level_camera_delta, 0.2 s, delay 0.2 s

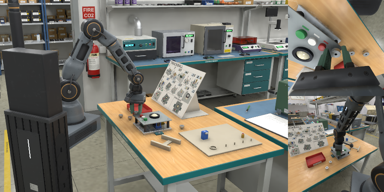R -42 580 1570, 1 100 0, -97 1 25, 32. Base. Camera 666, 0 30 95, 100 0 0

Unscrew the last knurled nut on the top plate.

R500500499500605500500 B500500500
